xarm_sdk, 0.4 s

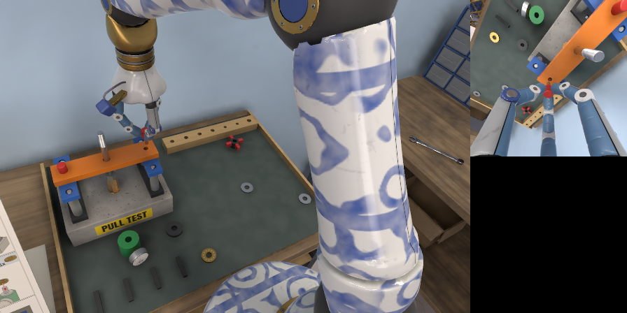R 522 117 1004, -1 0 -100, 98 18 -1, 10, tips 0 -14 146, 11 6 146, -11 6 146. Base. Camera 42 229 1453, 56 -40 -73, -47 -88 11
arm.set_servo_cartesian([522.2, 116.7, 1003.6, -179.2, -0.1, 100.2])
arm.set_gripper_position(62)
arm.move_thumb(0.0, -13.9, 146.4)
arm.move_index(11.1, 6.3, 146.4)
arm.move_middle(-11.2, 6.3, 146.2)
base.move(0.0, 0.0, 0.0)

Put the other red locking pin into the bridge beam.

arm.set_servo_cartesian([524.2, 119.0, 992.7, -179.2, -0.1, 100.2])
arm.set_gripper_position(0)
arm.move_thumb(0.0, -2.3, 140.8)
arm.move_index(-3.7, -1.9, 137.1)
arm.move_middle(4.4, -2.3, 137.0)
